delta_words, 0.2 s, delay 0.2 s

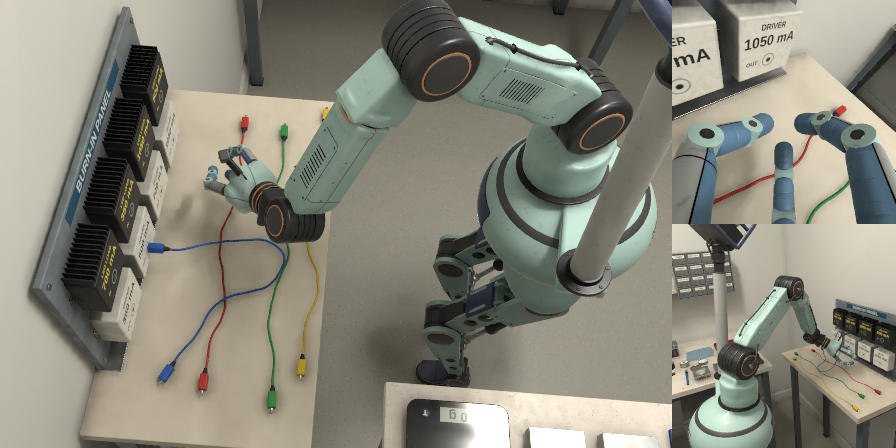R -167 1045 724, -54 46 70, 83 21 51, 23, tips 0 -19 146, 17 10 146, -17 10 147. Base. Camera 1147, 3 86 50, 100 -4 0

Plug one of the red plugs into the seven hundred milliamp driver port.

R right 13 down 12 away 54 tipaway 4 cw 3 tipright 17 close 1t500500500i500500500m500501500 B500500500
